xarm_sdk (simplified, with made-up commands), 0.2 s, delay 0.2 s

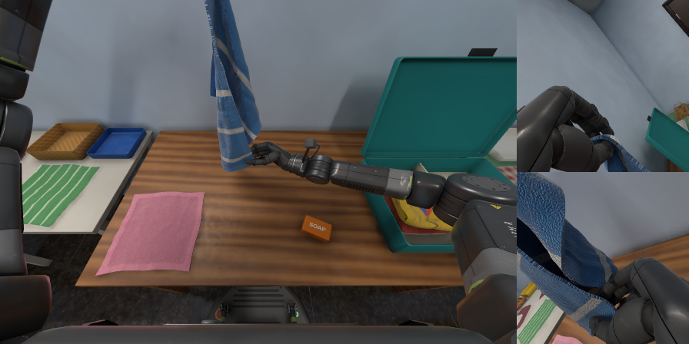R 483 33 176, -20 96 -18, 98 21 0, 11, tips 16 36 123, 21 61 124, 4 63 125, -13 62 122, -27 63 109. L 540 81 592, 14 -78 -61, -11 60 -79, 0, tips 16 -42 123, 21 -56 125, 4 -53 123, -13 -51 122, -28 -53 109. Base. Head 0 48. Camera 103 0 588, 62 0 -78, 0 -100 0
right.set_servo_cartesian([482.9, 32.9, 176.4, 179.5, -79.8, 102.4])
right.set_gripper_position(101)
right.move_thumb(15.6, 35.6, 123.4)
right.move_index(21.0, 61.2, 124.4)
right.move_middle(4.2, 62.9, 124.8)
right.move_ring(-12.5, 61.5, 121.8)
right.move_little(-27.2, 62.9, 109.3)
left.set_servo_cartesian([540.2, 80.5, 591.6, -127.8, 0.1, -169.8])
left.set_gripper_position(0)
left.move_thumb(16.1, -41.6, 122.6)
left.move_index(20.8, -56.0, 125.2)
left.move_middle(4.0, -53.3, 123.4)
left.move_ring(-12.7, -51.4, 121.6)
left.move_little(-27.8, -53.4, 109.5)
base.move(0.0, 0.0, 0.0)
head.move(0.0, 48.0)

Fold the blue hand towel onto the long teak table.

right.set_servo_cartesian([482.9, 32.9, 176.5, 179.6, -79.8, 102.4])
right.set_gripper_position(79)
right.move_thumb(15.2, 35.0, 124.1)
right.move_index(21.0, 60.9, 125.0)
right.move_middle(3.9, 59.5, 124.9)
right.move_ring(-12.5, 59.0, 121.8)
right.move_little(-27.4, 60.6, 109.3)
left.set_servo_cartesian([540.1, 80.5, 591.7, -127.9, 0.1, -169.7])
left.move_thumb(16.2, -51.6, 118.6)
left.move_index(20.6, -47.9, 122.2)
left.move_middle(4.1, -52.6, 123.2)
left.move_little(-27.7, -53.3, 109.5)
base.move(0.0, -0.2, 0.0)
